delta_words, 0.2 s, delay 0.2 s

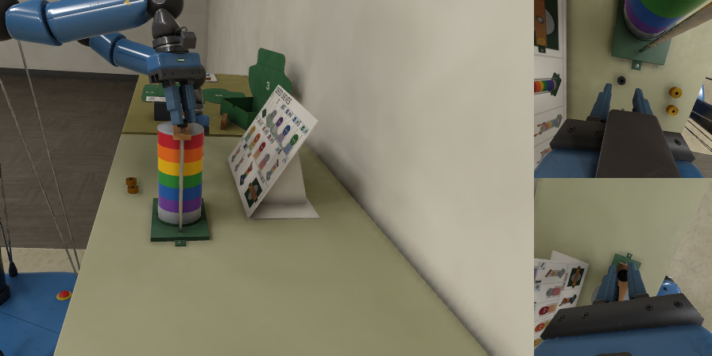R -143 241 850, 23 94 -26, -74 0 -67, 20. L -165 426 1090, 4 97 -26, -98 0 -19, 40. Base. Camera 513, 4 38 92, 100 -9 0

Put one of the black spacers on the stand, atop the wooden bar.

R down 12 close 20 L right 0 B500500500
